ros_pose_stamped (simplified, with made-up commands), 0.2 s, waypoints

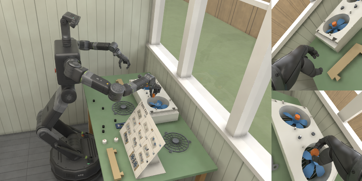R 619 -213 949, 0 0 -100, 82 57 0, 23, tips 15 28 124, 23 66 125, 7 65 126, -10 43 55, -22 42 51. L 497 259 963, 0 0 -100, -97 26 0, 44, tips 15 -17 124, 24 -76 125, 6 -76 125, -10 -40 66, -22 -39 59. Base. Camera -34 -1679 2006, 27 80 -54, 96 -28 6
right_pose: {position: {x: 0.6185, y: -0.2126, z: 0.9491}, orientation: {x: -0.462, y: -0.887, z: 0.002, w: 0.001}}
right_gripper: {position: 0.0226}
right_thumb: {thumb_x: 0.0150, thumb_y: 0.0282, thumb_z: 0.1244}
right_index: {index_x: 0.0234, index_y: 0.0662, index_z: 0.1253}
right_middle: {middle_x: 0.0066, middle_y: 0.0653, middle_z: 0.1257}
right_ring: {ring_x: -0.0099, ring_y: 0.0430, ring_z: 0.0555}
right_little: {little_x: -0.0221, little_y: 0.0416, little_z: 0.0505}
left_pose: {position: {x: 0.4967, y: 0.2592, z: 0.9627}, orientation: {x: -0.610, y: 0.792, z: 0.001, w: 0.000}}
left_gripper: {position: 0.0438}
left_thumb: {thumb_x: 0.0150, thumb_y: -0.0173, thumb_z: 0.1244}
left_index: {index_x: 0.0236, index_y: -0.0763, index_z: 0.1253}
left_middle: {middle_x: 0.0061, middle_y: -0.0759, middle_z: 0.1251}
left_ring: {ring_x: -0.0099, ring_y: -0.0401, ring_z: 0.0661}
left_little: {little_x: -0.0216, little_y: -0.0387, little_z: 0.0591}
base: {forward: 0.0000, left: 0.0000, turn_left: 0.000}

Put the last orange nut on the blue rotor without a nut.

right_pose: {position: {x: 0.6455, y: -0.2479, z: 0.9437}, orientation: {x: -0.489, y: -0.872, z: 0.003, w: -0.002}}
right_gripper: {position: 0.0077}
right_thumb: {thumb_x: 0.0164, thumb_y: 0.0512, thumb_z: 0.1173}
right_index: {index_x: 0.0218, index_y: 0.0545, index_z: 0.1220}
right_middle: {middle_x: 0.0055, middle_y: 0.0534, middle_z: 0.1205}
right_ring: {ring_x: -0.0100, ring_y: 0.0432, ring_z: 0.0553}
right_little: {little_x: -0.0218, little_y: 0.0416, little_z: 0.0505}
left_pose: {position: {x: 0.4967, y: 0.2593, z: 0.9629}, orientation: {x: -0.610, y: 0.792, z: 0.001, w: 0.000}}
left_gripper: {position: 0.0440}
left_index: {index_x: 0.0236, index_y: -0.0762, index_z: 0.1250}
left_ring: {ring_x: -0.0100, ring_y: -0.0402, ring_z: 0.0656}
left_little: {little_x: -0.0210, little_y: -0.0395, little_z: 0.0587}
base: {forward: 0.0001, left: 0.0000, turn_left: 0.000}
